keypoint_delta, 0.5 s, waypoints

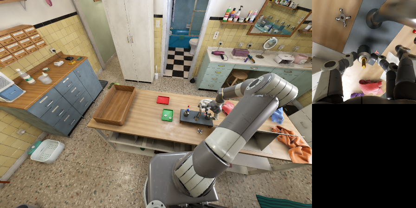R 488 808 529, 0 100 0, -25 0 97, 36, tips 0 -31 176, 30 96 176, 0 29 178, -30 95 176. Base. Camera 924, 0 77 63, 100 0 0

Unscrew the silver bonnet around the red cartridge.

R500500499463499490538499512t500494500i500516491m500508499r500518490 B500500501
